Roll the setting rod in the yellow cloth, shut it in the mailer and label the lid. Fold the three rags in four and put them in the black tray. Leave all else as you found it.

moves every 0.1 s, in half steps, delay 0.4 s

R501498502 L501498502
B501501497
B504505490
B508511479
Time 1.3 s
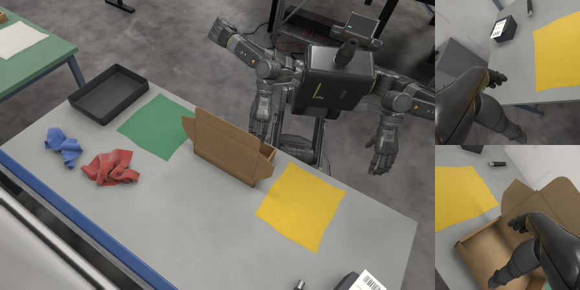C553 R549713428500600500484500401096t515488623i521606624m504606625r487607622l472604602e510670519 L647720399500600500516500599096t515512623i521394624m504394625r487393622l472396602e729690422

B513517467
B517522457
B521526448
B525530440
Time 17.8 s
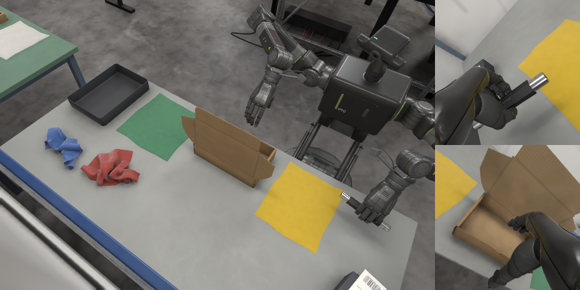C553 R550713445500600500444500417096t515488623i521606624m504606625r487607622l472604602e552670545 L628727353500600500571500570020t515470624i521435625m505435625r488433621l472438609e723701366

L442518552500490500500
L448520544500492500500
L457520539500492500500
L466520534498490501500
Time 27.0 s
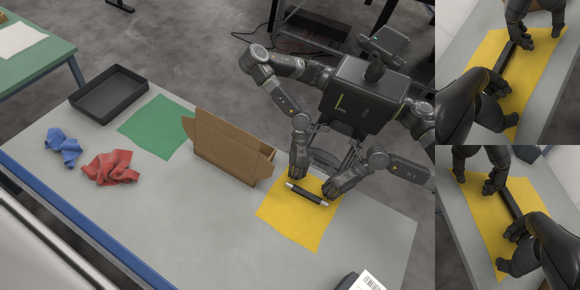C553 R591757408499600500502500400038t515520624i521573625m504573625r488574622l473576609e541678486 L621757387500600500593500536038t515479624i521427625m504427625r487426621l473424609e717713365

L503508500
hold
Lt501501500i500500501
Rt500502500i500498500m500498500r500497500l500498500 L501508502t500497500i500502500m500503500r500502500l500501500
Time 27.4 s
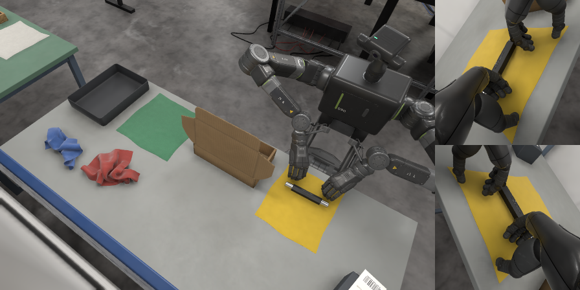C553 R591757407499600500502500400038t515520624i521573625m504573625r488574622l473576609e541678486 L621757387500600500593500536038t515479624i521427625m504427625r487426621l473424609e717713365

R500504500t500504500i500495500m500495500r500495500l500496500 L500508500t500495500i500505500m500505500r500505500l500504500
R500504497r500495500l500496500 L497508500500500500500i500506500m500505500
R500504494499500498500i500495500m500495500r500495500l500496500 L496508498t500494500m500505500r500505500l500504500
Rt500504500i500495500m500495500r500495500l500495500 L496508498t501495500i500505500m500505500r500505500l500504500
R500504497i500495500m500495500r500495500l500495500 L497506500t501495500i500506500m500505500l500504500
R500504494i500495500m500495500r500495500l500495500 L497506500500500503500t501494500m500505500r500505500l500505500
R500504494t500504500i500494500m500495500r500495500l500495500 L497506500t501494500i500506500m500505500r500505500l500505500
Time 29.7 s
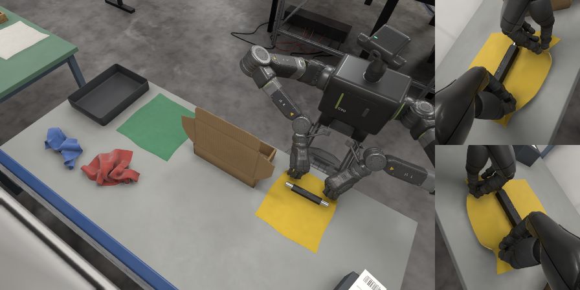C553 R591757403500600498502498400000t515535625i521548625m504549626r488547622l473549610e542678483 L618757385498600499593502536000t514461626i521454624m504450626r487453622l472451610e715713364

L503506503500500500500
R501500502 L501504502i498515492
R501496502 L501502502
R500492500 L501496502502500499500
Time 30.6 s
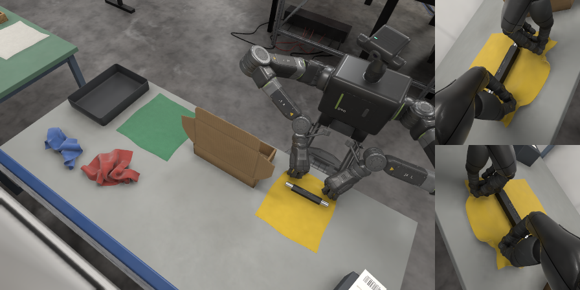C553 R590757403500600499502499400000t515543623i523548625m506546625r488547622l473549610e542678483 L617756385498600500593502536000t514460625i521455624m508449627r487453622l472451610e715713364

R499486498501500502500e500496503 L499484498
R500488500e500500500 L499488498
R500492500t503520491i498488494m498498497r500504500l500504500e500500500 L500492500
Re500500500
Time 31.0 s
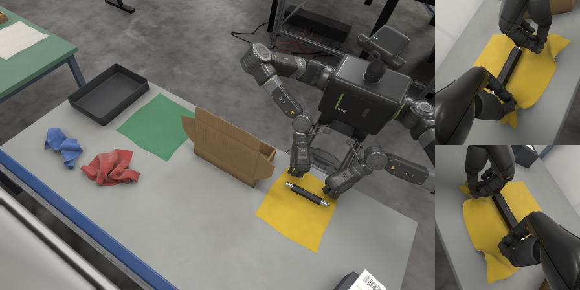C553 R590753403500600499502499400000t515544623i522549625m506546625r488547622l473549610e542676484 L617753384499600500593501536000t514460625i521455624m508449627r487453622l472451610e714711364

Ri497489495
Rt502517492i495491496
Rt502508497i495495498m500498499
R503498503t501502498i498498499m500502500r500504500l499503500
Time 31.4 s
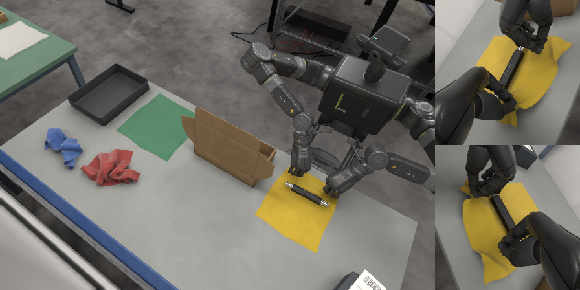C553 R590751402500600500502500400000t515544623i524548625m505547625r488548622l473550609e543675485 L617752384500600500593500536000t514460625i521455624m508449627r487453622l472451610e714710364

R501498504t500486502i500511502m499515503r499514501l497513501
R500498506500498500500t501474502i502528502m499523502r500526501l499520501
R501500507500496500500t500468502m499525501r500521500l500521500
R502500509499496498500t500476501i500520499m501514499r501511499l501514499
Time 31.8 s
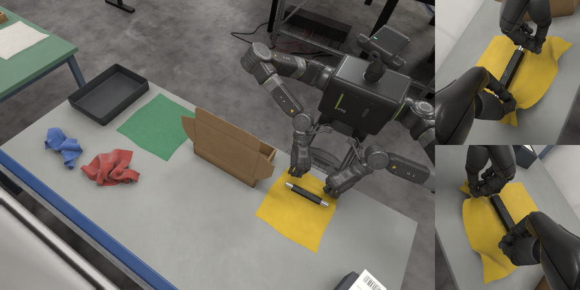C553 R590751402500600500502500400000t514547622i522550625m504549625r488551622l473553610e543675485 L617752384500600500593500536000t514460625i521455624m508449627r487453622l472451610e714710364

R501498510i499509498m501511499r500507499l501510499
R501498510500496500500i498504498m501506499r500505499l501506499
R502498509t501499500i499501499
R501500507500496500500i499500500m500501500
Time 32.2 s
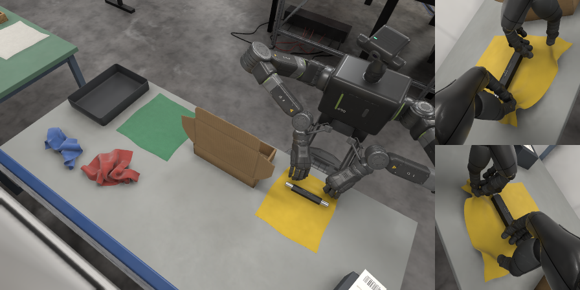C553 R590751403500600500504500400038t514521624i524575628m503573627r487574623l471574610e542675486 L617752384500600500593500536000t514460625i521455624m508449627r487453622l472451610e714710364

R499500508i499499500
R499498508498496501500t501501501m500499500
R502498509
R502498509499496498500
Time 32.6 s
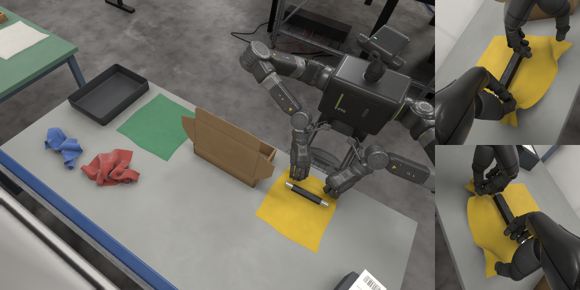C553 R590751405500600499506499400052t514513624i522580625m504580625r487580621l472581609e542676487 L617752384500600500593500536000t514460625i521455624m508449627r487453622l472451610e714710364

R502498509499496498500
R501498507
R500498506
R501498504500498500500
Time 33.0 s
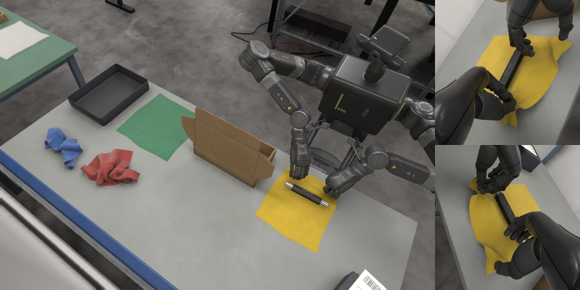C553 R590751406500600499508499400050t515514625i521579626m504579626r487580621l472582609e541676489 L617752384500600500593500536000t514460625i521455624m508449627r487453622l472451610e714710364

hold
R501498502
hold
hold
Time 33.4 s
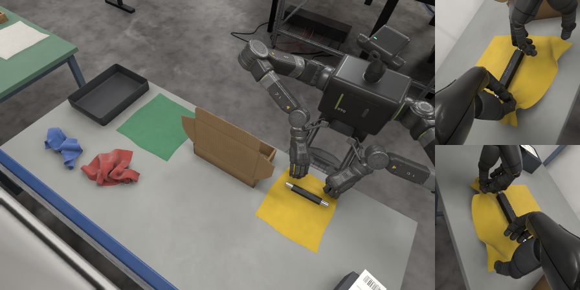C553 R590751407500600498510498401050t515514625i521579626m504579625r487580621l472582609e540676491 L617752384500600500593500536000t514460625i521455624m508449627r487453622l472451610e714710364

R501500502
R501504502
R501510502
R501514502
R501518502
R501518502
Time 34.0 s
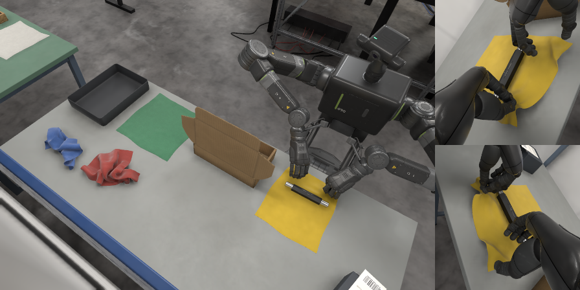C553 R590752407501600498511498401050t515514625i521579626m504579625r487580621l472582609e540677491 L617752384500600500593500536000t514460625i521455624m508449627r487453622l472451610e714710364

R501516502
R501510502
R501506502
hold
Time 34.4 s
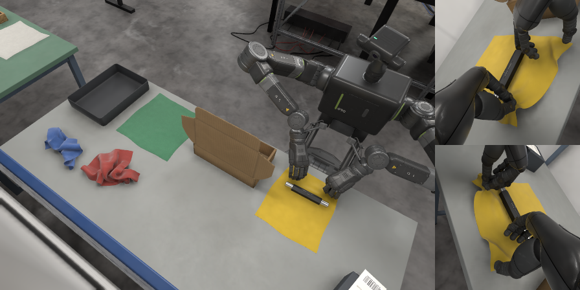C553 R590755407501600498511498401050t515514625i521579626m504579625r487580621l472582609e540678490 L617752384500600500593500536000t514460625i521455624m508449627r487453622l472451610e714710364

hold
Rt500503500i500496500m500496500r500497500l500496500
R502500499t500505500i500495500m500495500r500495500l500495500
R500500497i500495500m500495500l500495500
R500500497t500505500i500494500m500495500r500495500l500495500
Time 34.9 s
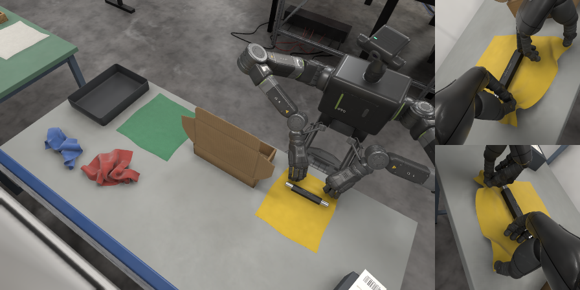C553 R590757407501600498511498401050t515514625i521579626m504579625r487580621l472582609e540679489 L617752384500600500593500536000t514460625i521455624m508449627r487453622l472451610e714710364

R500500497t500505500i500494500m500495500r500495500l500495500
Rt500505500i500494500m500495500r500495500l500495500
R503502497t500506500i500494500m500495500r500495500l500495500
R503502497t500506500i500494500m500495500r500495500l500495500
R500500497t501506500i500494500m500495500r500495500l500495500
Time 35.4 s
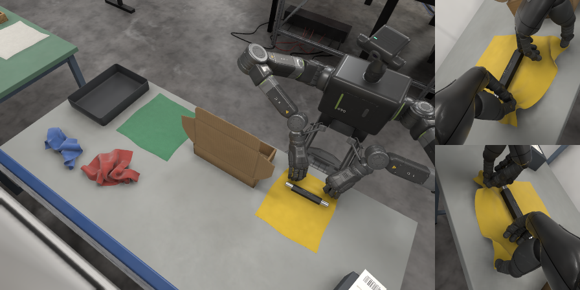C553 R590757407501600498511498401041t515518625i521574626m504574625r487575621l472576609e540679488 L617752384500600500593500536000t514460625i521455624m508449627r487453622l472451610e714710364

R500500497t501507500i500494500m500495500r500495500l500495500
R500502497t500507500i500494500m500494500r500495500l500495500
R500500497t500507500i500494500m500494500r500495500l500495500
R500500497t500507500i500494500m500494500r500495500l500495500
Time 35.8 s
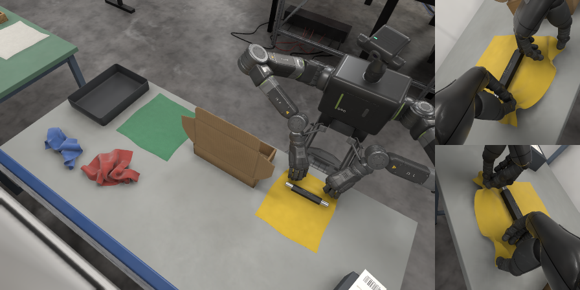C553 R590757406501600498511498401029t514523625i521566626m504567626r487568621l472569609e540679487 L617752384500600500593500536000t514460625i521455624m508449627r487453622l472451610e714710364

R500502497t500507500i500494500m500494500r500495500l501495500
R502500499t500507500i500493500m500494500r500495500l501495500
R502500499t500507499i500493499m500494499r500495500l500495500
R500502497t501507499i500493498m500494499r500495500l500495500
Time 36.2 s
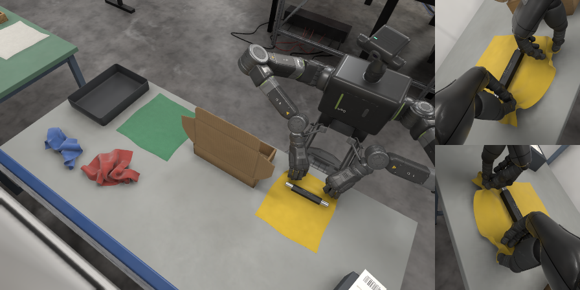C553 R590757405501600498511498401015t515530625i521559626m504561626r487562621l472563609e540679487 L617752384500600500593500536000t514460625i521455624m508449627r487453622l472451610e714710364

R500500497t501508499m500494499r500495500l500495500
Rt501503499m500495500r500495500l500495500
Rt501510497m500498499r500494500l500495500
R501502502t502522492i499488496m501495497r500495500
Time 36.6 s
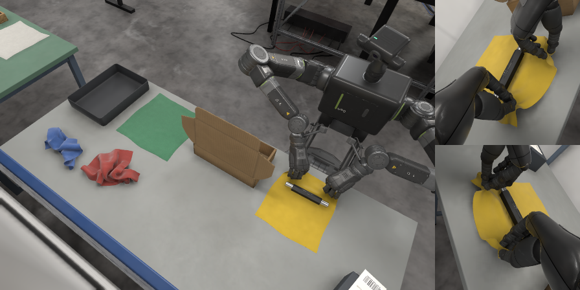C553 R590757404501600498511498401001t514537625i521552626m504553626r487556622l473557609e541679486 L617752384500600500593500536000t514460625i521455624m508449627r487453622l472451610e714710364

Rt504534485i498483493m501492495
Rt505537482i497481491m501491495
hold
Rt505536482i498481491m501490495
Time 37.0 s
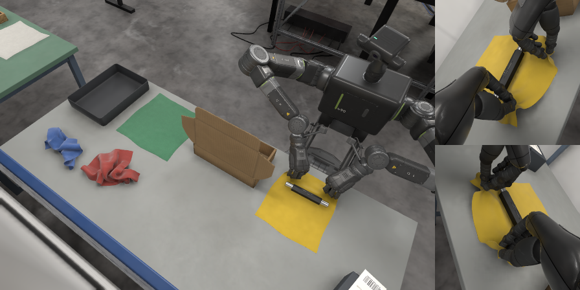C553 R590757404501600498511498401000t515536625i521551626m504550626r487550622l472551609e541679486 L617752384500600500593500536000t514460625i521455624m508449627r487453622l472451610e714710364

hold
hold
R500496500
R498490501501502502500i498480491
R497484500501504502500 L502498499
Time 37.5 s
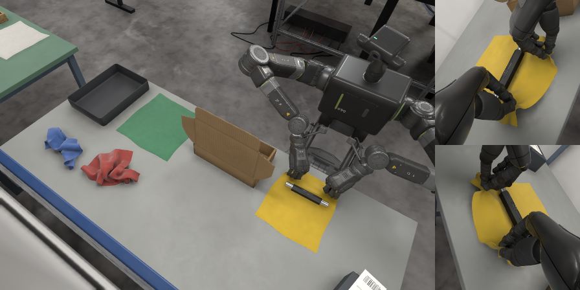C553 R590757404501600498511498401000t514539625i521550626m503551626r487547622l472549609e541679486 L617752384500600500593500536000t514460625i521455624m508449627r487453622l472451610e714710364

R496480498
R495478497500502500500 L503496497
R493478495502504499500m502490495 L502496496
R492480494504504499500 L500496494502498499500
R492482494504504499500 L501494492503498497500
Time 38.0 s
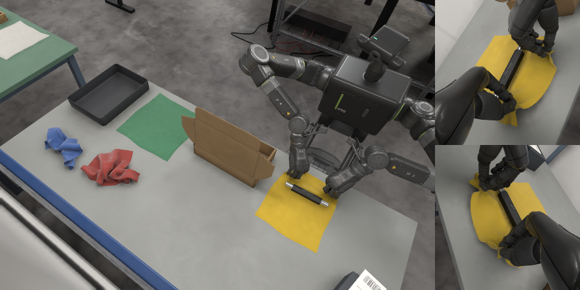C553 R590756404500600499510499400000t514539625i521550626m503550626r487547622l472549609e541678486 L617752384500600500593500536000t514460625i521455624m508449627r487453622l472451610e714710364

R491484492506506498500 L498492488505498496500
R488486489505506496500 L496488485505498496500
R487486488505506496500 L494486484506498495500
R486488486506506498500 L493486482506496495500
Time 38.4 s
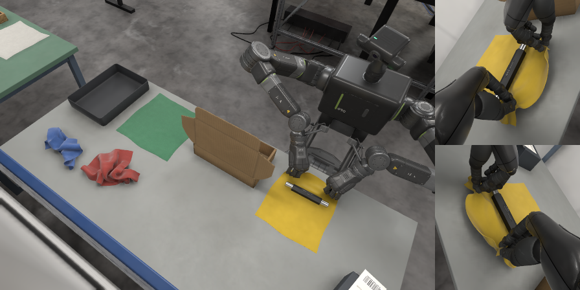C553 R588752402501600500507500400000t514539625i522550626m503550626r487547622l472549609e542675486 L617751383500600501593500536000t514460625i521455624m508449627r487453622l472451610e714710364

R486490486507506496500 L491490484506496495500
R487492488509506495500 L491492484506496495500
R487494488509506495500 L493494482508496494500
R487494485509506495500 L492494481508496494500
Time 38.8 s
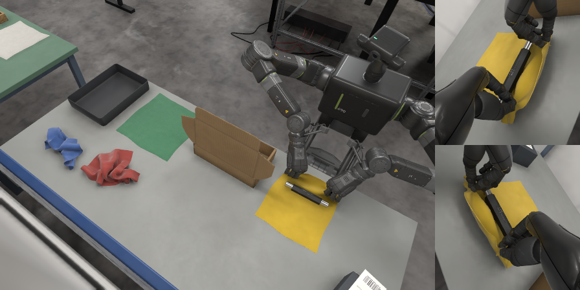C553 R586749400503600504503504400000t514539625i522550626m503550626r487547622l472549609e543674486 L616750379503600504592495538000t513460625i521455624m508449627r487453622l472451610e713709364

R487496485509508495500 L490496482509496495500
R487496485509508495500 L490496482509494495500e484492500
R490498488507506496500 L493498485506496495500
R494498492505502496500 L495496491505498496500
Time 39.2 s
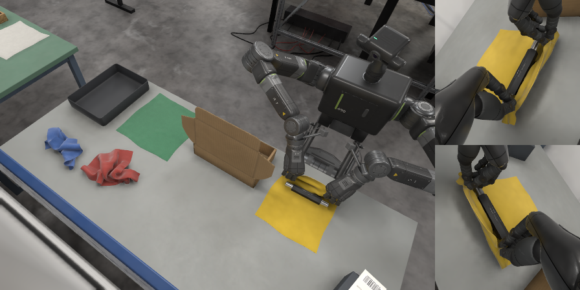C553 R583748397506599510499510401000t514539625i522550626m503550626r487547622l472549609e544674483 L615748376507599510591489540000t513460625i521455624m508449627r487453622l472451610e710708364

R497496497 L497498497503498497500
hold
hold
hold
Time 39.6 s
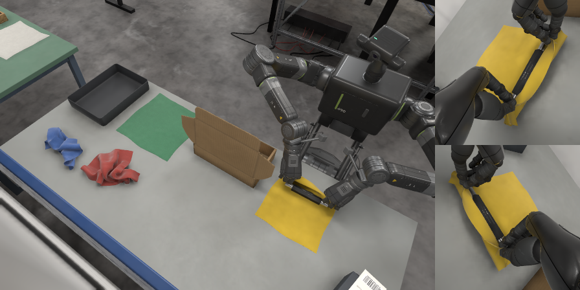C553 R580747394510598516495517402000t514539625i522550626m503550626r487547622l472549609e545675480 L613748372511598516589484542000t513460625i521455624m508449627r487453622l472451610e707707364

R497500497500502500500 L500498497500500500500
R495502494 L498498491502500499500
R492502491e498514488 L494500487505500496500
R490502488500502503500e495520488 L491500484506500495500
R487502485e494522490 L490502482506500495500
